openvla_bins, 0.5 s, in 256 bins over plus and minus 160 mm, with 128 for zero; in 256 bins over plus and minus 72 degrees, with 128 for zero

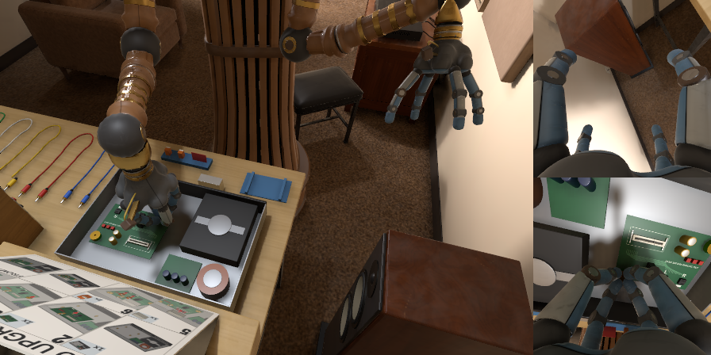R -268 98 807, 0 62 78, -66 -59 47, 10, tips 0 -15 179, 15 2 180, 1 15 180, -15 2 179. L 420 -151 796, -2 96 28, -100 -2 1, 195, tips 0 110 179, 110 0 179, 0 -110 179, -110 0 179. Base. Camera 753, 0 -63 -78

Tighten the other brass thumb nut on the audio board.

128 128 128 127 139 141 9 128 128 128 127 126 127 128 127 127 129 126 127 128 128 128 128 128 128 255 128 128 128 128 128 128 128 128 128 128 128 128 128 128 128
